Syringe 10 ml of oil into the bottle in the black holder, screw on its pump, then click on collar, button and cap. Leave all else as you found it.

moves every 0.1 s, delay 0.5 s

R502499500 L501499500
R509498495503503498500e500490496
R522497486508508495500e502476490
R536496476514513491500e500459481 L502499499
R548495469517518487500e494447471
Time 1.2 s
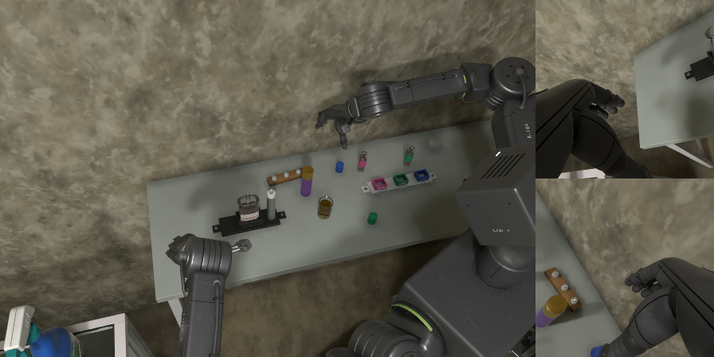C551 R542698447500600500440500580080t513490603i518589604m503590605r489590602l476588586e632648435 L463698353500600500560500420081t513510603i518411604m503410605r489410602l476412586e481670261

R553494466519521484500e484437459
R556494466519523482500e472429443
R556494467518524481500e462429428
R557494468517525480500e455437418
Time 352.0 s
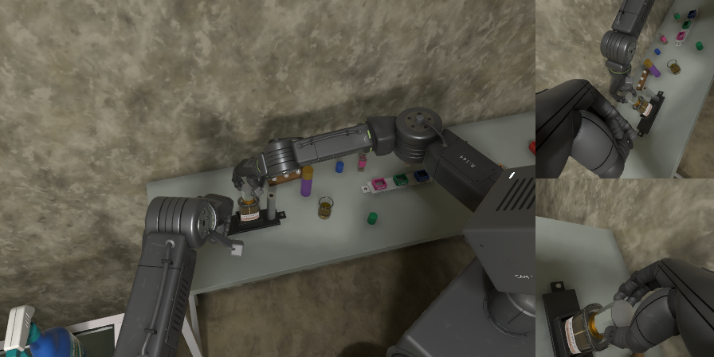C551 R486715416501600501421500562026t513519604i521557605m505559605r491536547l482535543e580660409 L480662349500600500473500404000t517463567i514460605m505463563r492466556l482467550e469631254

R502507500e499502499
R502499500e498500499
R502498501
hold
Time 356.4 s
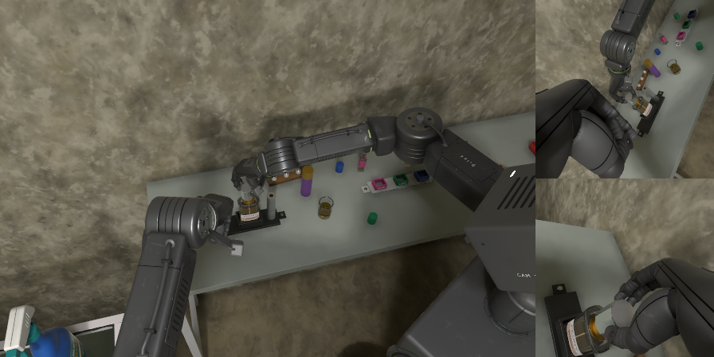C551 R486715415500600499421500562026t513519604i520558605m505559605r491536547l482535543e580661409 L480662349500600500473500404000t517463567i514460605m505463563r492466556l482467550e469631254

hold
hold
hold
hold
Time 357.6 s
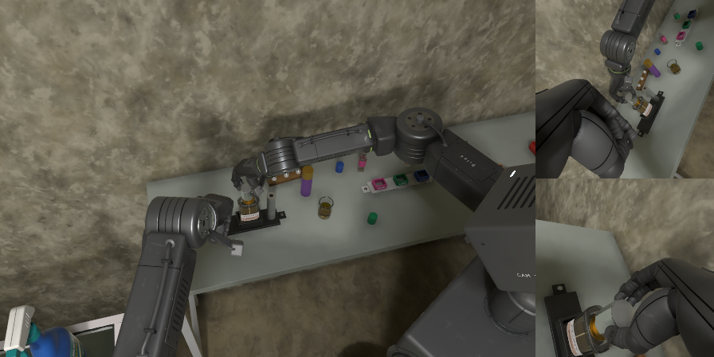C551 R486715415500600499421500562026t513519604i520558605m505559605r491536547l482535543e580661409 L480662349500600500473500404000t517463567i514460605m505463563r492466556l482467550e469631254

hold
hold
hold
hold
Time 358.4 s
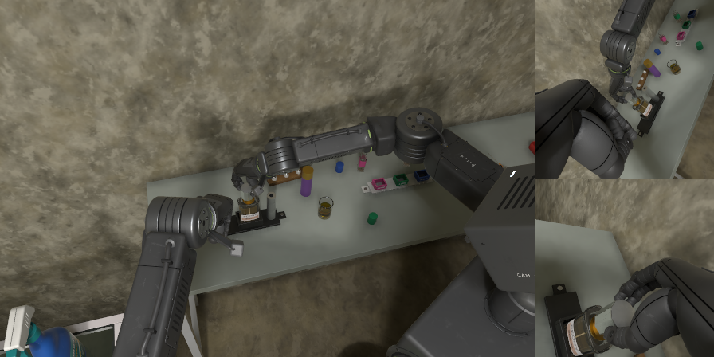C551 R486715415500600499421500562026t513519604i520557605m505559605r491536547l482535543e580661409 L480662349500600500473500404000t517463567i514460605m505463563r492466556l482467550e469631254

hold
hold
hold
hold
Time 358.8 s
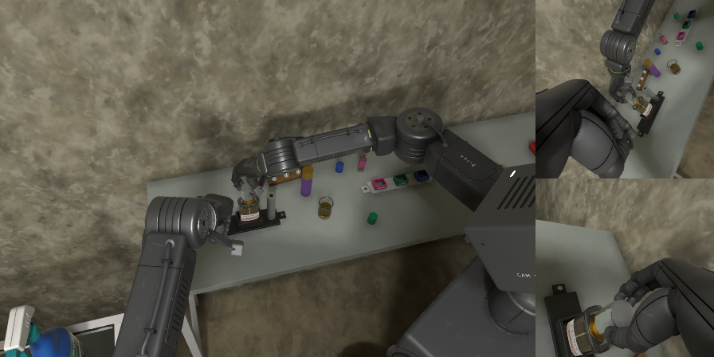C551 R486715415500600499421500562026t513519604i520557605m505559605r491536547l482535543e580661409 L480662349500600500473500404000t517463567i514460605m505463563r492466556l482467550e469631254

hold
hold
hold
R502500500
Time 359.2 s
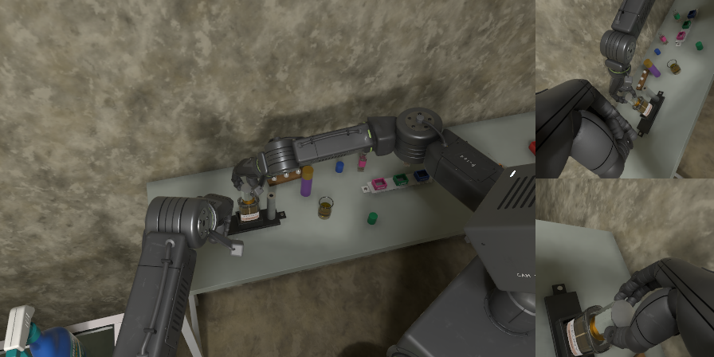C551 R486715415500600499421500562026t513519604i520557605m505559605r491536547l482535543e580661409 L480662349500600500473500404000t517463567i514460605m505463563r492466556l482467550e469631254

R503500501
hold
hold
hold
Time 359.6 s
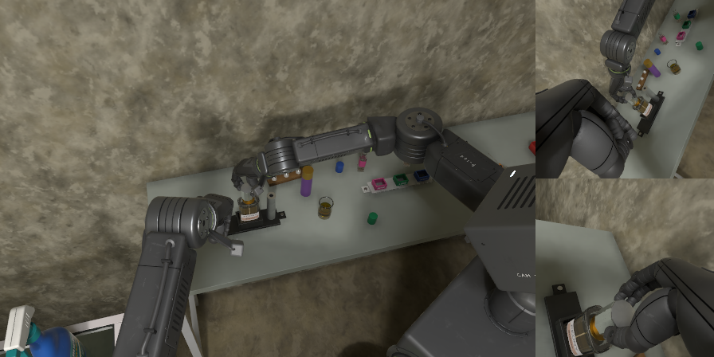C551 R486715415500600499421500562026t513519604i520557605m505559605r491536547l482535543e580661409 L480662349500600500473500404000t517463567i514460605m505463563r492466556l482467550e469631254

hold
hold
hold
hold
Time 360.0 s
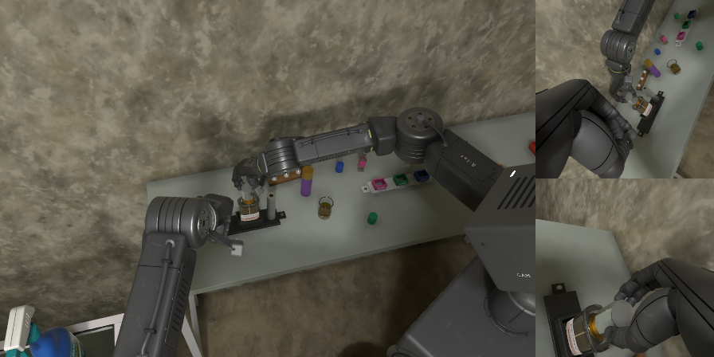C551 R486715416500600499421500562026t513519604i520557605m505559605r491536547l482535543e580661409 L479662349500600500473500404000t517463567i514460605m505463563r492466556l482467550e469631254

hold
hold
R502500500
R503502500
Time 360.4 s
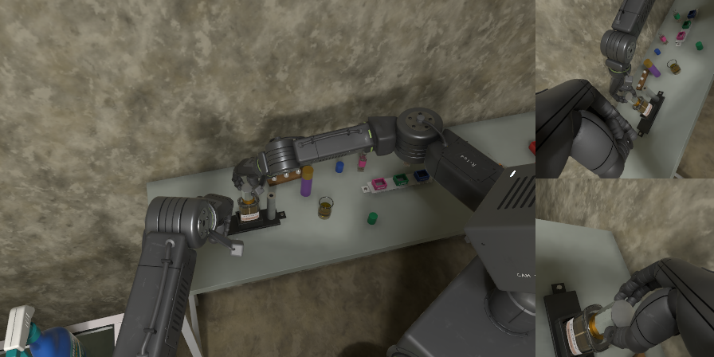C551 R486715416500600499421500562026t513519604i520557605m505559605r491536547l482535543e580661409 L479662349500600500473500404000t517463567i514460605m505463563r492466556l482467550e469631254

R503504500
R502505500
R502505500
R502505500
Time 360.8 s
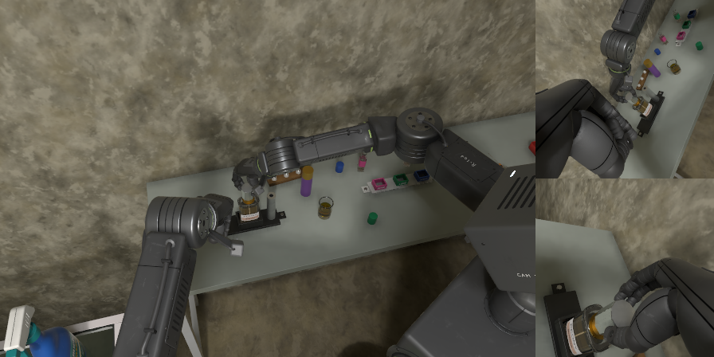C551 R486715416500600499421500562026t513519604i520557605m505559605r491536547l482535543e580661409 L480662349500600500473500404000t517463567i514460605m505463563r492466556l482467550e469631254

R502505499
R502505499
R501504499
hold
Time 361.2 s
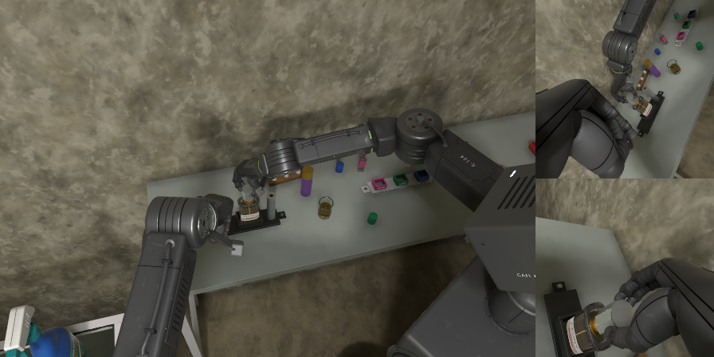C551 R486716416499600499421500562026t513519604i520557605m505559605r491536547l482535543e581661409 L480662349500600500473500404000t517463567i514460605m505463563r492466556l482467550e469631254

hold
hold
hold
hold
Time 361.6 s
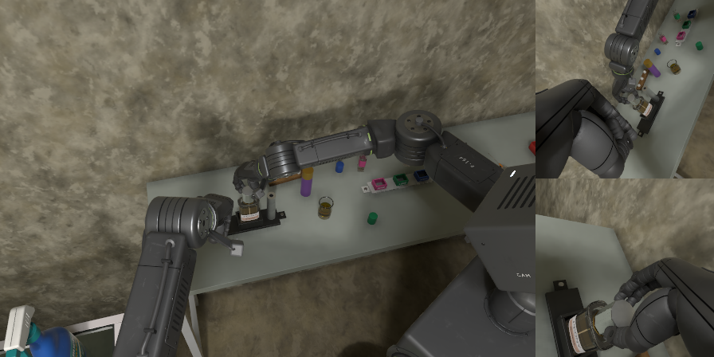C551 R486718416500600499421500562026t513519604i520557605m505559605r491536547l482535543e581662409 L479662349500600500473500404000t517463567i514460605m505463563r492466556l482467550e469631254

hold
R502500500
Rt502518495i499491498m500491497
Rt501507499i499496499m500496499
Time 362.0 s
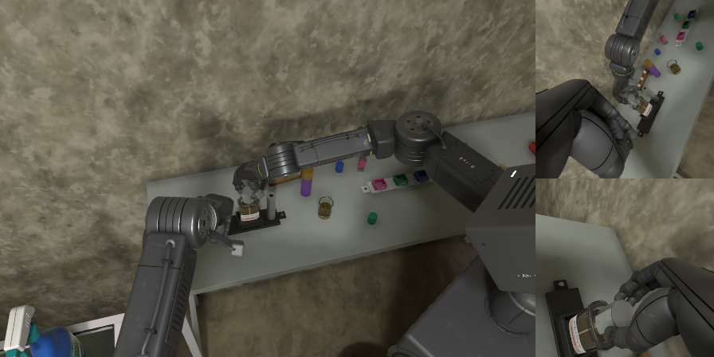C551 R486719416499600499421500562026t513519604i520557605m505559605r491536547l482535543e580663409 L480662349500600500473500404000t517463567i514460605m505463563r492466556l482467550e469631254

Rt500499500i500501500m500501500
Rt500499500i500501500
Rt500499500i500502500m500502500
Rt500498500i500502500m500502500
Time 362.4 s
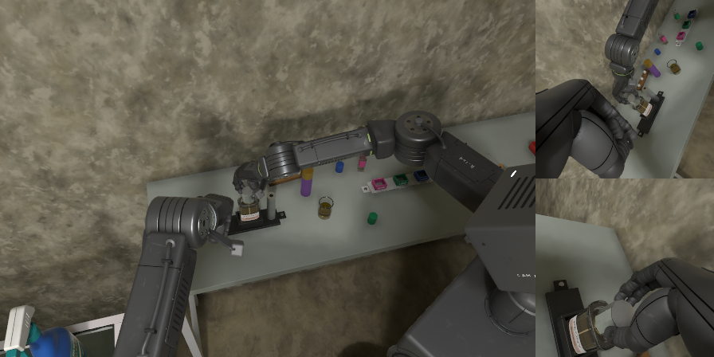C551 R486719416499600499421500562026t513519604i520557605m505559605r491536547l482535543e580663409 L480662349500600500473500404000t517463567i514460605m505463563r492466556l482467550e469631254

Rt500496500i500505500m500504500
Ri500505500m500504500r500498502l501498502
Rt500498500r500498505l500498504
Ri500501500m500501500r500499504
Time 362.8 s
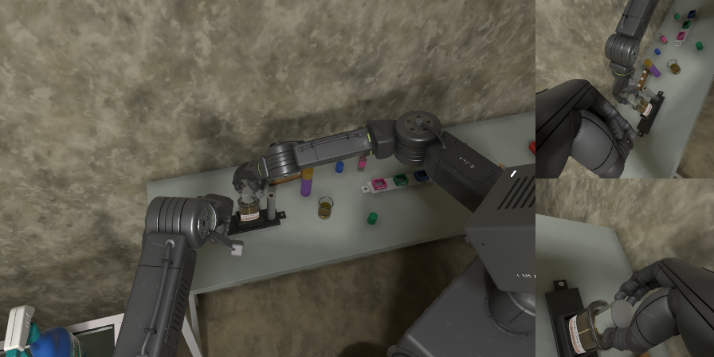C551 R486719416500600499421500562030t513517604i520559606m505560605r491536547l482535543e580663409 L480662349500600500473500404000t517463567i514460605m505463563r492466556l482467550e469631254

Rr500500503
R501492501501500500500r500500502l501500501
R501483502l501500501
R501482502r500500502l501500501
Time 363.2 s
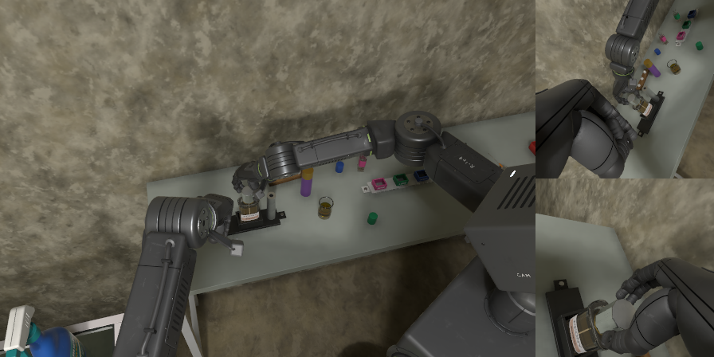C551 R486719416500600499421500562038t513514604i520564606m505564605r491534548l482534544e580663409 L479662349500600500473500404000t517463567i514460605m505463563r492466556l482467550e469631254

Rl500500501
Rr500500502l500500501
Rr500500502l500500501
Rl500500501
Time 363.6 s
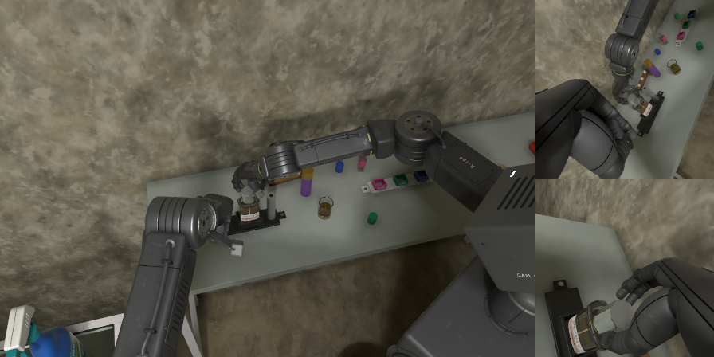C551 R486718416500600500421500562038t513514604i520565606m505565605r492534552l482533547e580663409 L480662349500600500473500404000t517463567i514460605m505463563r492466556l482467550e469631254

Rl500500502
hold
hold
hold
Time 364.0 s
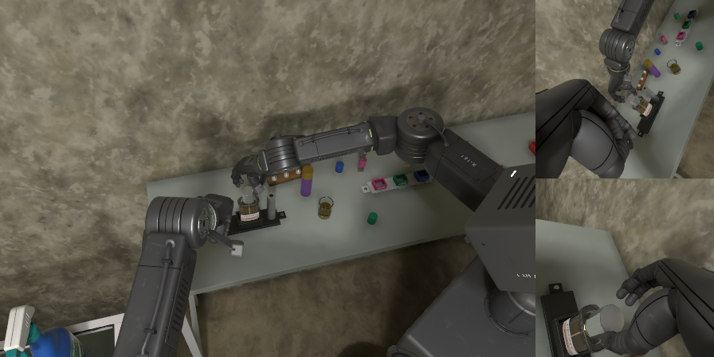C551 R486714416500600500421500562038t513514604i520564606m505565605r492534554l482533548e581661409 L480662349500600500473500404000t517463567i514460605m505463563r492466556l482467550e469631254

hold
hold
Rt500505500i500494500m500495500
hold
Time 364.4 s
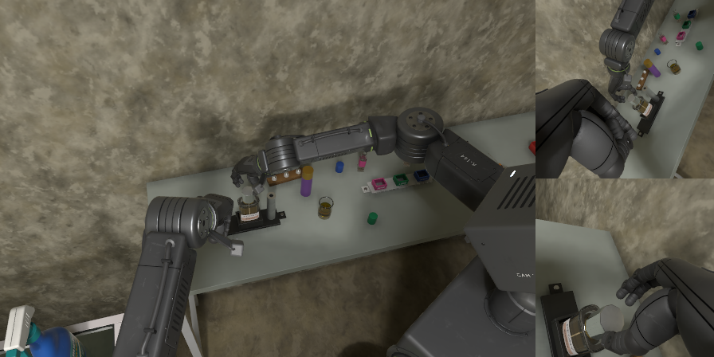C551 R486714416500600500421500562038t513514604i520564606m505565605r492534555l482533550e581661409 L480662349500600500473500404000t517463567i514460605m505463563r492466556l482467550e469631254

Rt500505500i500494500m500495500
Rt500504500i500494500m500495500
Rt500504500i500494500m500495500
Rt500504500i500494500m500495500
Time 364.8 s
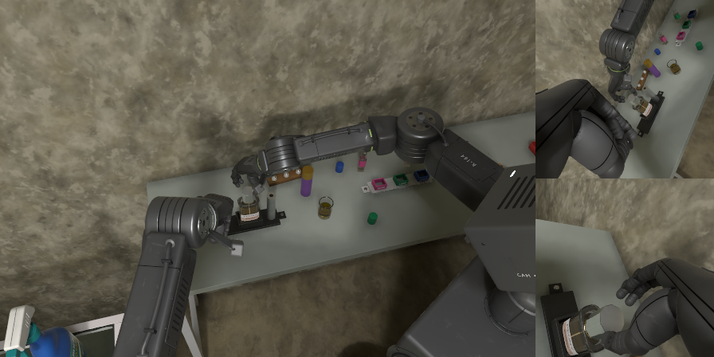C551 R486714416500600500421500562038t513514604i520564606m505565605r492534555l482533550e581661409 L480662349500600500473500404000t517463567i514460605m505463563r492466556l482467550e469631254

Rt500505500i500494500m500495500
Rt500505500i500494500m500495500
Rt500505500i500494500m500495500
Rt500505500i500493500m500495500
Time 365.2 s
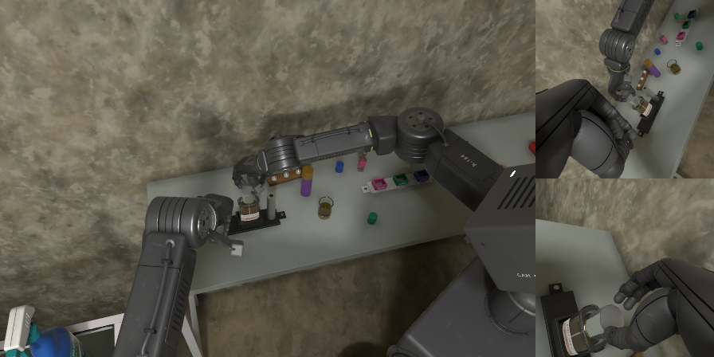C551 R486714416500600500421500562025t513519605i520556606m505558605r492534555l482533550e581661409 L480662349500600500473500404000t517463567i514460605m505463563r492466556l482467550e469631254

Rt500505500i500493500m500495500
Rt500505500m500495500
Rt500505500m500494500
R502502499t500505500m500495500
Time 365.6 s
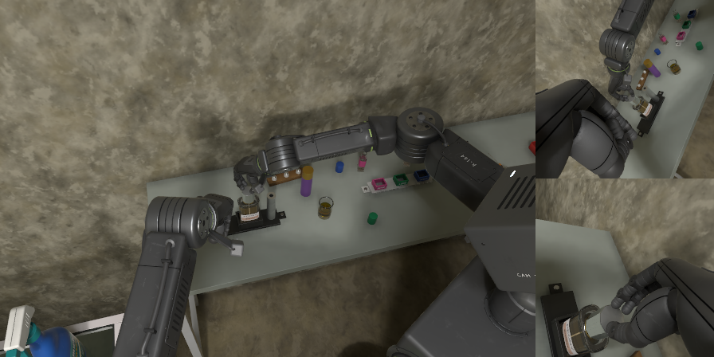C551 R486714416500600500421500562013t513525605i520549606m505552605r492534555l482533550e581661409 L480662349500600500473500404000t517463567i514460605m505463563r492466556l482467550e469631254

R502505499t500506500
R501508499t500504499i499500500m500498499
R501510500t501508497i499498499m500496498r500500499l501500499
R501512501t501508497r500500498l501500498
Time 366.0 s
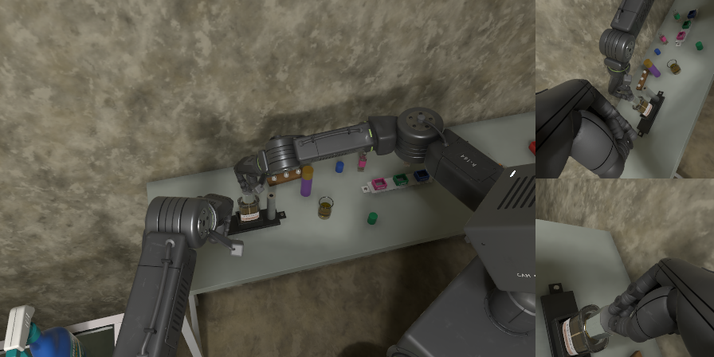C551 R486714416500600500421500562000t513530605i520541605m505546606r492534555l482533550e581661409 L480662349500600500473500404000t517463567i514460605m505463563r492466556l482467550e469631254

R501514502500500499500t502515495i499494498m499494497
R501515502t502517494i499495498m499494497r500500497l501500498
R501515502t502515494l501500498
Rt502511496i498497499m500496498r500500498
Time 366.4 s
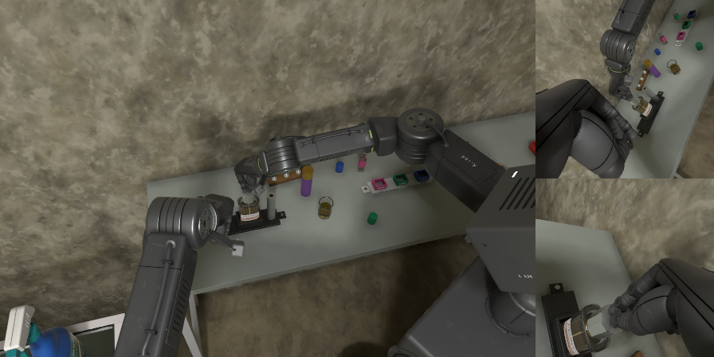C551 R486715416499600500421499562000t512534605i520541605m505542605r492534555l482533550e581661409 L480661349500600501473500404000t517463567i514460605m505463563r492466556l482467550e469631254

R500515503i498496498r500500498l500500498
R500516503t502513495i498495498m500495497r500500498l500500498
R500517503r500500498
Rt502514494i498494497m499494497r500500498l500501498
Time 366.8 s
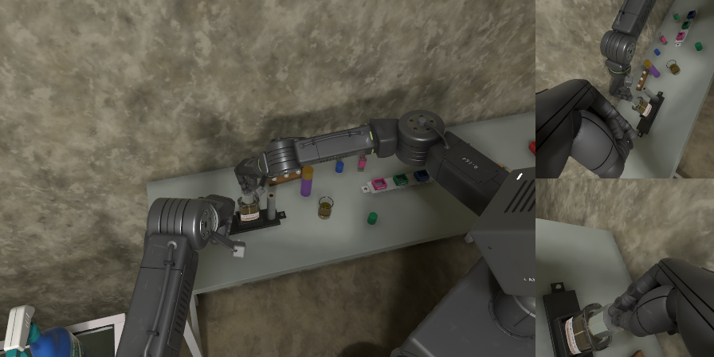C551 R487715416500600500421500561000t512536604i520540605m505541605r492534553l483533548e580662409 L480661349500600501472501404000t517463567i514460605m505463563r492466556l482467550e469631254

Rt502513495m499495497r500501498
Rm499494497
Rt502514494l500501499
Rr500501499
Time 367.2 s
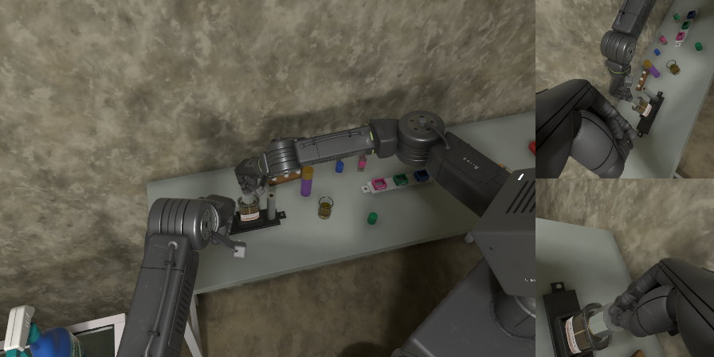C551 R487715416500600500421500561000t512536604i520541605m506541605r492534550l482533546e580662409 L480661348500600501472501404000t517463567i514460605m505463563r492466556l482467550e469631255

hold
Rl500501499
Rr499501499
hold
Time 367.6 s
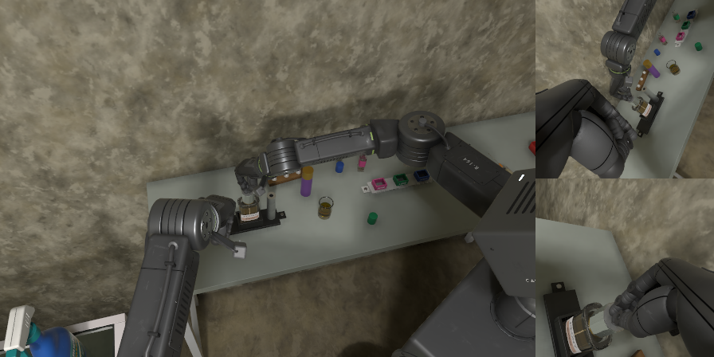C551 R487715416499600500421500561000t512536604i519540605m506541604r492534548l482534544e580662409 L480661348500600501473501404000t517463567i514460605m505463563r492466556l482467550e469631255

hold
hold
hold
hold
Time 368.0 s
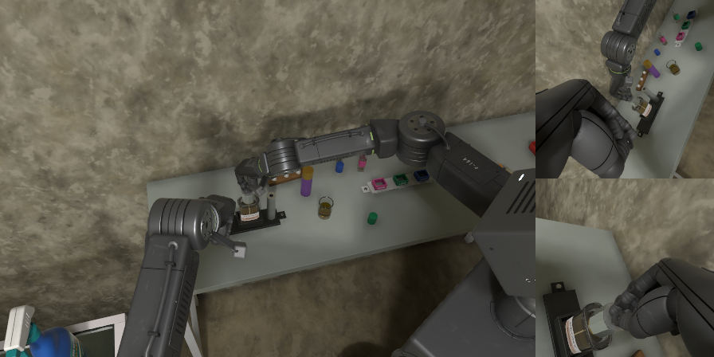C551 R487715416499600500421500561000t512535604i519540605m506540604r492535548l482535543e580662409 L480661348500600501473501404000t517463567i514460605m505463563r492466556l482467550e469631255

hold
hold
hold
hold
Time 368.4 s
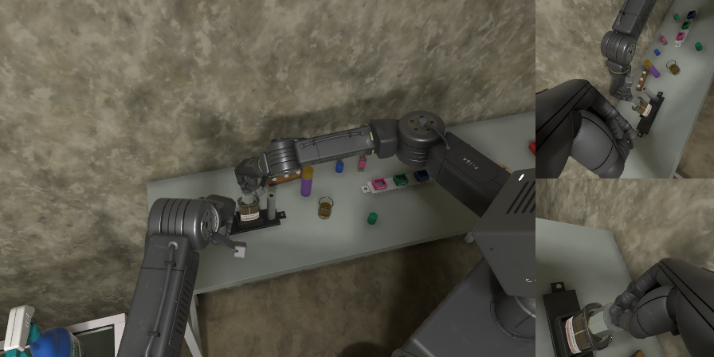C551 R487715416499600500421500561000t512535604i519540605m506540604r491536547l482535543e580662409 L480661348500600501473501404000t517463567i514460605m505463563r492466556l482467550e469631255

hold
hold
hold
hold
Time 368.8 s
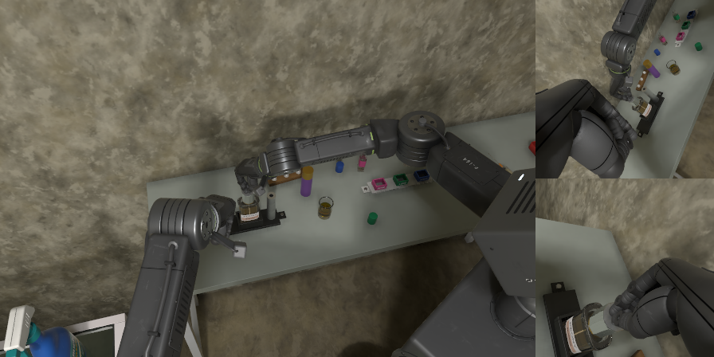C551 R487715416499600500421500561000t512535604i519540605m506540604r491536547l482535543e580662409 L480661348500600501473501404000t517463567i514460605m505463563r492466556l482467550e469631255

hold
hold
hold
hold
